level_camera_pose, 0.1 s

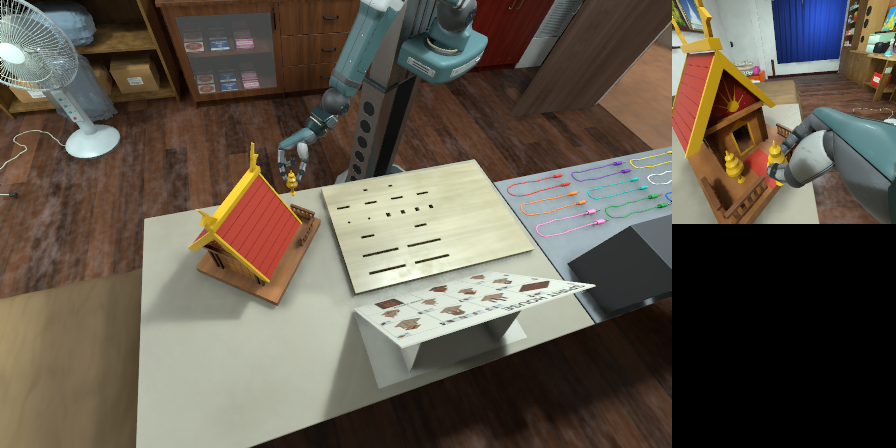R -74 648 573, 0 70 -71, -100 1 1, 10, tips 16 29 124, 15 62 126, 6 45 63. Base. Camera 1588, 7 84 54, 100 -8 0
R482662393500570429400501501010t500500500i500500500m500500500 B500500500

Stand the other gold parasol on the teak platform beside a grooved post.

R471659388498571429400500503000t501514496i502487496
